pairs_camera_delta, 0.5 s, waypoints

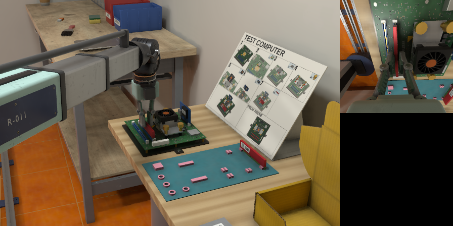R -73 25 1313, 0 90 43, 93 -16 34, 12. Base. Camera 628, -1 -91 -42

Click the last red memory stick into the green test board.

position x=+28 y=-46 z=-35 grip=+10 | base forward=+0 left=+0 turn_left=+0.0
